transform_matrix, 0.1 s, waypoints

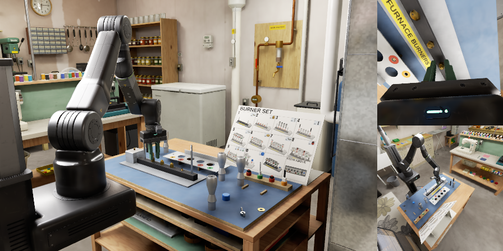R 516 197 71, 0 0 -100, -95 32 0, 20. Base. Camera -365 -853 524, 71 67 -22, 68 -73 -2
matrix: -0.316 -0.949 0.000 0.516 -0.949 0.316 -0.002 0.197 0.002 0.000 -1.000 0.071; gripper: 0.020
base: 0.000 0.000 0.000

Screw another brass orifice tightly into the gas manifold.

matrix: -0.313 -0.950 -0.001 0.523 -0.950 0.313 -0.003 0.211 0.003 -0.001 -1.000 0.072
